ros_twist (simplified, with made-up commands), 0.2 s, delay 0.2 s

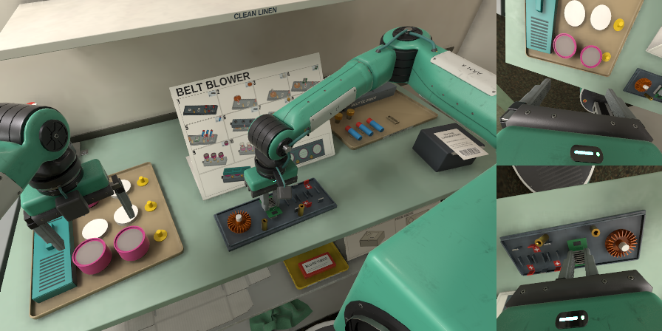R 453 38 46, 0 -1 -100, 14 99 -1, 19. L 491 390 187, 0 0 -100, 0 -100 0, 110. Base. Camera 96 294 610, 62 -35 -70, -52 -85 -4

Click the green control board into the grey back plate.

right_twist: {linear: {x: 0.003, y: -0.002, z: -0.016}, angular: {x: 0.00, y: 0.00, z: 0.00}}
right_gripper: {position: 0.000}
left_twist: {linear: {x: 0.000, y: 0.000, z: 0.000}, angular: {x: 0.00, y: 0.00, z: 0.00}}
left_gripper: {position: 0.110}
cmd_vel: {linear: {x: 0.000, y: 0.000}, angular: {z: 0.00}}
